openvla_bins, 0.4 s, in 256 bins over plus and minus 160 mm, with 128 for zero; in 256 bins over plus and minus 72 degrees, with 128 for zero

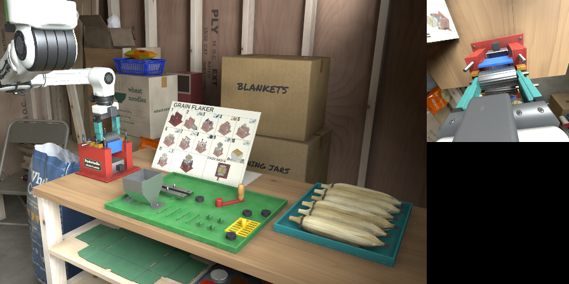R -413 -31 1496, 1 95 32, -52 28 -80, 78. Base. Camera 544, 2 -96 -27

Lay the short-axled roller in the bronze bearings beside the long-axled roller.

128 133 130 126 128 129 184 128 128 128
